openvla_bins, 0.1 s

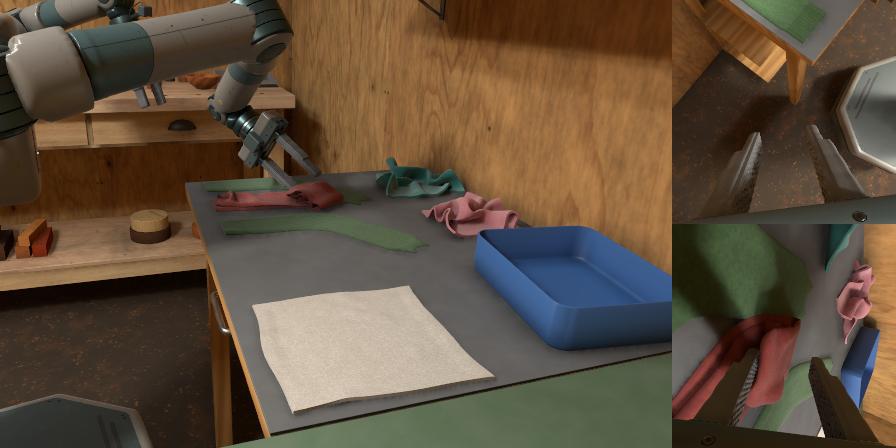R -63 -90 1253, 70 69 -18, 51 -66 -54, 56. L -455 -305 1426, 28 94 20, -42 30 -86, 48. Base. Camera 1203, 3 -94 -35

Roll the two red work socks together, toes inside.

125 125 129 131 124 134 119 128 128 128 128 128 128 96 128 128 128
